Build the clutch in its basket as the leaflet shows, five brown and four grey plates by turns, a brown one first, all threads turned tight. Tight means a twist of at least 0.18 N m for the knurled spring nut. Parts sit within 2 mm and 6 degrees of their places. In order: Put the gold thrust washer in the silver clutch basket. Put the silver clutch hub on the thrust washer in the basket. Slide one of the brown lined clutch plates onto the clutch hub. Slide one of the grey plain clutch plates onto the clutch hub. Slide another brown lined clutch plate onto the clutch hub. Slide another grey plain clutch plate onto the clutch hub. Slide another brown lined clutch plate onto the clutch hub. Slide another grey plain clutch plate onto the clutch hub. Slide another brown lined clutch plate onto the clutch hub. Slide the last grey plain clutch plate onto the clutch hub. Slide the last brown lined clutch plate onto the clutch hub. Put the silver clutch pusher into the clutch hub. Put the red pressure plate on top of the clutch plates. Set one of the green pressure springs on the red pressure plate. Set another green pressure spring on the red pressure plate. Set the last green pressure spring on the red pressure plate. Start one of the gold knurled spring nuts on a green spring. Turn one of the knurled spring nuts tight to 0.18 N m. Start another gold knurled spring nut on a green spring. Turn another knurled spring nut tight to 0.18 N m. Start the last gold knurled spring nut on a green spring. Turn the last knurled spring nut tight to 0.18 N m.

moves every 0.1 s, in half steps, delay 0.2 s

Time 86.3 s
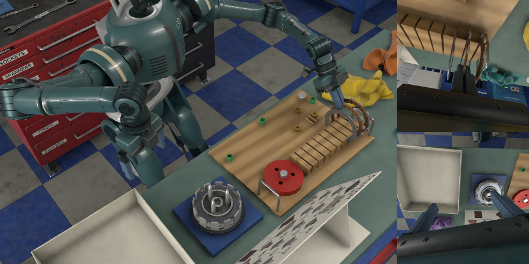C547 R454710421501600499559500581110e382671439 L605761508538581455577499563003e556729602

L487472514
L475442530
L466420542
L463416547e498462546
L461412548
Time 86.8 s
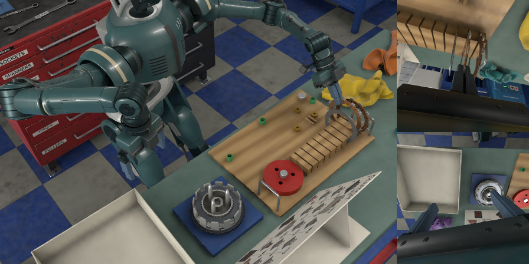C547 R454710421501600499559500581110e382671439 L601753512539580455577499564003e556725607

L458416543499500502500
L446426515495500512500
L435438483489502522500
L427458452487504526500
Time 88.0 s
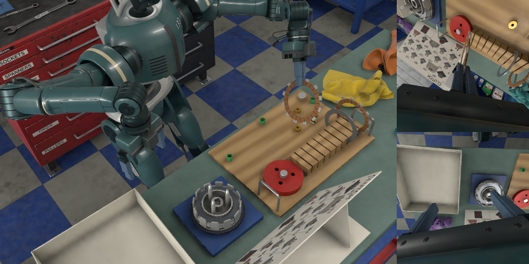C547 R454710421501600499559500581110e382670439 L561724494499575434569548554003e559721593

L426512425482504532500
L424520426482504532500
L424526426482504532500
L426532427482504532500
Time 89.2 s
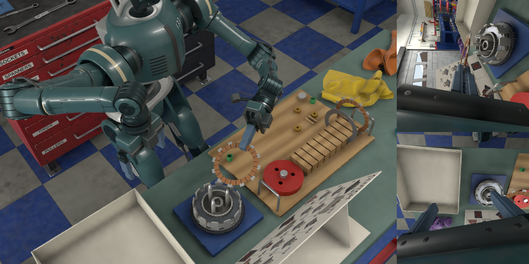C547 R454710421501600499559500581110e382670439 L514743447455528415521596520003e537754562

L464546466492500515500
L483530484
L495510495
L500500500
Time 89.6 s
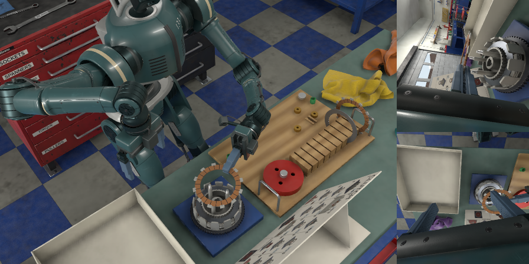C547 R454710421501600499559500581110e382670439 L503752437450515414508599513003e527761556

hold
L500504500
L500526500
L500548500
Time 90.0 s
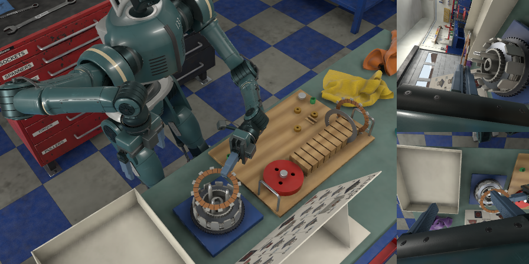C547 R454710421501600499559500581110e382671439 L503753437451515414508599513002e527761556

L500554500501498502500
L500550500
L501546502
L500540500500500500510
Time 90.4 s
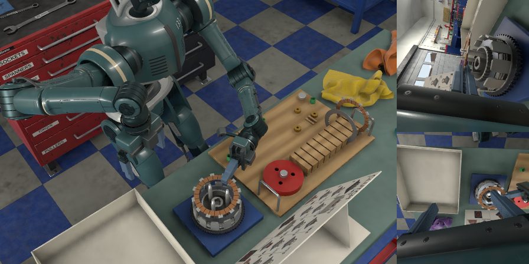C547 R454710421501600499559500581110e382671439 L503763437451515414507599513002e523765557

L498524501500500500506
L500508500
hold
L503500503e507498504
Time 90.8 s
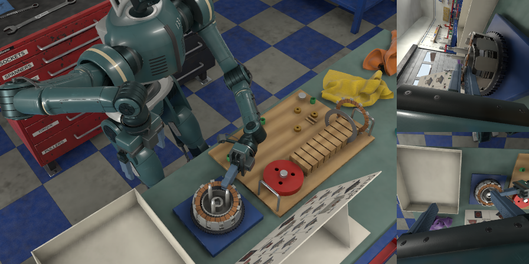C547 R454710421501600499559500581110e382671439 L503769437451515414507599513007e520766558

L509500516e513500517
L517500531
L523500539
L525502537
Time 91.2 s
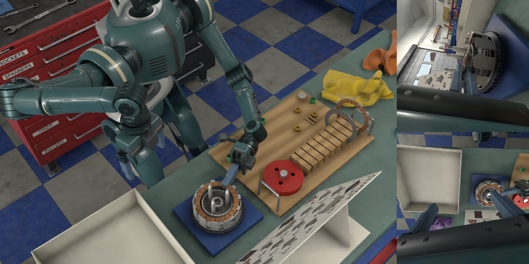C547 R454710421501600499559500581110e382670439 L505769440451515414507599513006e522767561

L517504524
L505500509
hold
hold
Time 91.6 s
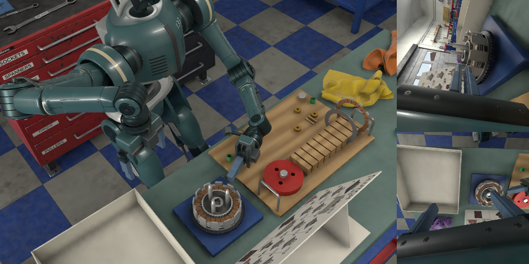C547 R454710421501600499559500581110e382670439 L508769445451515414507599513007e524768566

L520486513504500493514
L543472528510500483500
L565472540516500475500
L576480550521500471500
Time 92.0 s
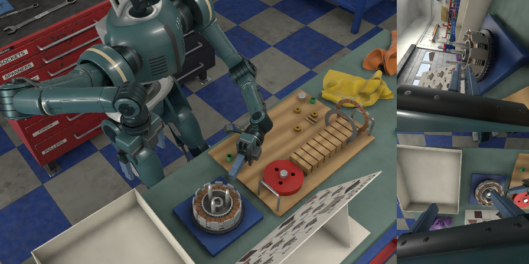C547 R454710421501600499559500581110e382670439 L512766448452521415513598516018e529765568

L583484554523500469500
L583486554523500469500
L583486554523500469500
L583486554523500469500
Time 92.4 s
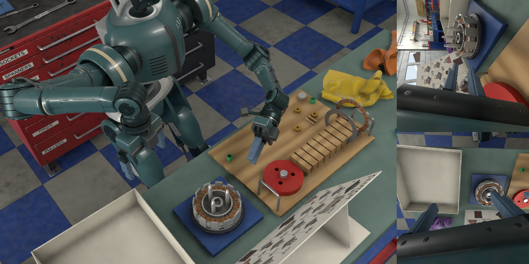C547 R454710421501600499559500581110e382670439 L532762461461547421536587533021e542754575

L583488554523500469500e541442528
L583486554523500469500
L581486554523500469500
L581486554523500469500
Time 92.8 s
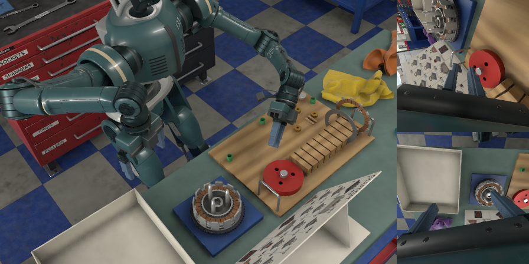C547 R454710421501600499559500581110e382670439 L550758473474567430554570547021e551742581

L583486554523500469500
L583486554523500469500
L583488552523500469500
L583488554523498469500
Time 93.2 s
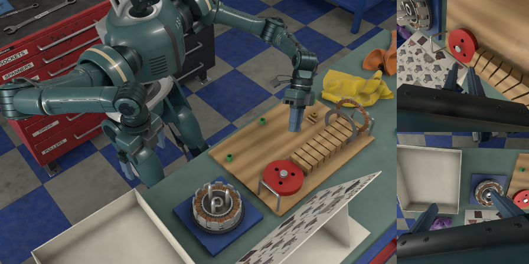C547 R454710421501600499559500581110e382670439 L565756483489580441567550555021e555732585

L581486554521498469500
L581486554522500467500
L583486554522500467500e509462512
L581490553521500469500e508468512
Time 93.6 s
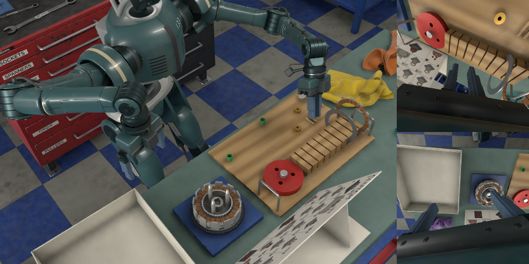C547 R454710421501600499559500581110e382670439 L583753495509589455575524562021e558725588

L566504544518500476500e503482512
L548516532514500482500
L525516516508498490500
hold
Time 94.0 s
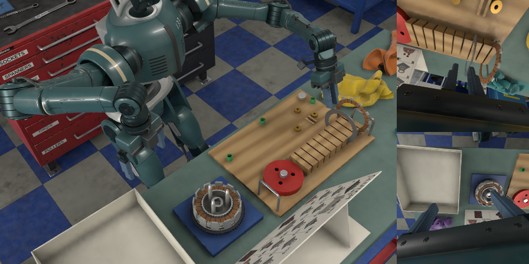C547 R454710421501600499559500581110e382670439 L597753504526591467577501563021e559720591

L500502500
hold
L500500500
hold
L503508497
L508524492
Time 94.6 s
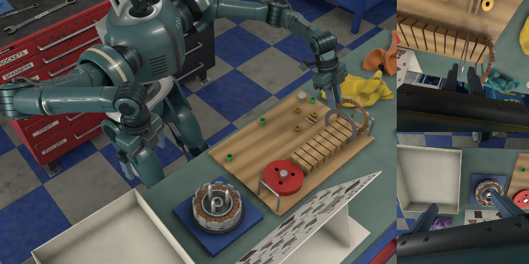C547 R454710421501600499559500581110e382670439 L598754505527591468577499564021e559721591

L511536489
L511538487
L508528490
hold
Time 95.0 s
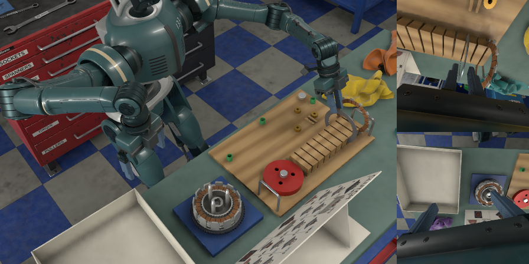C547 R454710421501600499559500581110e382670439 L600761503527591468577499564021e558723589

hold
hold
L502500499500500500480
hold
hold
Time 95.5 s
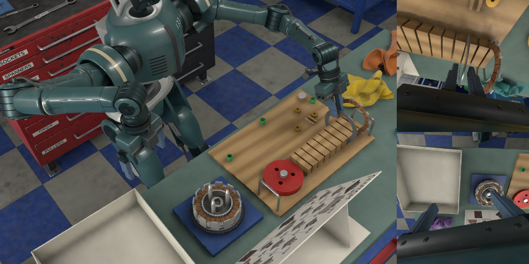C547 R454710421501600499559500581110e382670439 L600762502527591468577499564021e558724588

hold
hold
hold
L500498500
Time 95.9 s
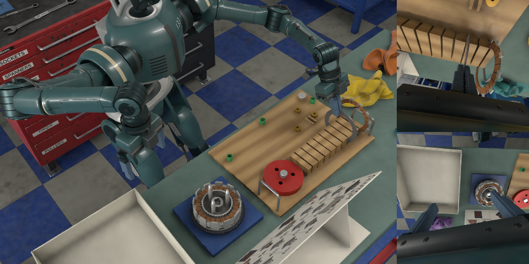C547 R454710421501600499559500581110e382670439 L601762502527591468577500564002e558724588

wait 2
L488470516
L474440532
L465418545
L458414543498500501500
L445422519494502508500e503470526
